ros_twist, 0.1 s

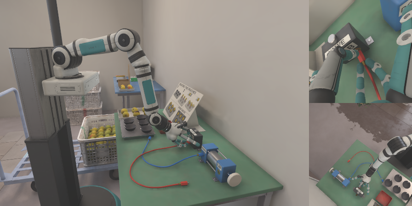R 708 -98 870, 77 14 -62, -61 -10 -78, 23, tips 0 -19 146, 108 -35 133, 12 16 146, -12 16 146, -106 -35 135. Base. Camera 472 -1022 1401, 5 95 -31, 100 -5 0

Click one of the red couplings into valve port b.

twist: {linear: {x: 0.002, y: -0.003, z: -0.001}, angular: {x: 0.00, y: 0.00, z: 0.00}}
gripper: {position: 0.022}
thumb: {thumb_x: 0.000, thumb_y: 0.012, thumb_z: 0.001}
index: {index_x: 0.000, index_y: 0.000, index_z: 0.000}
middle: {middle_x: 0.000, middle_y: 0.000, middle_z: 0.000}
ring: {ring_x: 0.000, ring_y: 0.000, ring_z: 0.000}
little: {little_x: 0.000, little_y: 0.000, little_z: 0.000}
cmd_vel: {linear: {x: 0.003, y: 0.000}, angular: {z: 0.00}}
